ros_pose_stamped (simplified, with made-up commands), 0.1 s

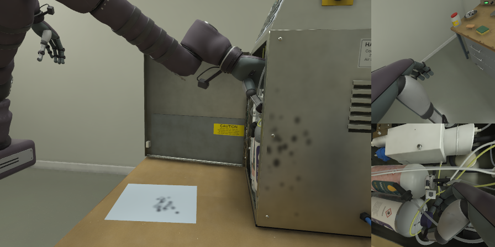R 91 -893 234, -57 -45 -69, 61 -79 1, 19, tips 15 12 140, 16 57 139, 6 35 78, -9 32 68, -22 32 61. L 482 -79 370, 0 0 -100, -100 0 0, 114, tips 15 24 137, 21 -109 141, 4 -109 141, -13 -110 136, -28 -111 118. Camera -512 -780 309, 97 15 -17, 16 -99 2
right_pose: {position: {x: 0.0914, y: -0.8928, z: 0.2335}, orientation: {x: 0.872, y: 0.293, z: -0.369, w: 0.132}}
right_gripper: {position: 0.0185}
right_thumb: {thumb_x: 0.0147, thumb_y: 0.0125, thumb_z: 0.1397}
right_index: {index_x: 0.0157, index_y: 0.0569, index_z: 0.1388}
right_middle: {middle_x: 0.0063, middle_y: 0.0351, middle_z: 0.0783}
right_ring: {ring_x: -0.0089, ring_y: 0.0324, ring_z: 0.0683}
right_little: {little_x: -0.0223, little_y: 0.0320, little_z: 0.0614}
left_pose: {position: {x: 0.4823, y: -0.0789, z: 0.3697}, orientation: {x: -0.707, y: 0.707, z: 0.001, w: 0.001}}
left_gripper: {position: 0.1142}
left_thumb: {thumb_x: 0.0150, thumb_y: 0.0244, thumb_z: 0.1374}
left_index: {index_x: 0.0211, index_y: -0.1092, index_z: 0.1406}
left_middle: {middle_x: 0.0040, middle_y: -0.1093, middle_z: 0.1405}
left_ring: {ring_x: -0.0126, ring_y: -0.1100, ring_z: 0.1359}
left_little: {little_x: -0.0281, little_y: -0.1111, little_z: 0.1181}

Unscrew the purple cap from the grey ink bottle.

right_pose: {position: {x: 0.0887, y: -0.8931, z: 0.2322}, orientation: {x: 0.854, y: 0.343, z: -0.361, w: 0.148}}
right_gripper: {position: 0.0015}
right_thumb: {thumb_x: 0.0166, thumb_y: 0.0318, thumb_z: 0.1367}
right_index: {index_x: 0.0177, index_y: 0.0401, index_z: 0.1329}
right_middle: {middle_x: 0.0064, middle_y: 0.0349, middle_z: 0.0745}
right_ring: {ring_x: -0.0089, ring_y: 0.0329, ring_z: 0.0648}
right_little: {little_x: -0.0223, little_y: 0.0325, little_z: 0.0587}
left_pose: {position: {x: 0.4824, y: -0.0794, z: 0.3696}, orientation: {x: -0.707, y: 0.707, z: 0.000, w: 0.001}}
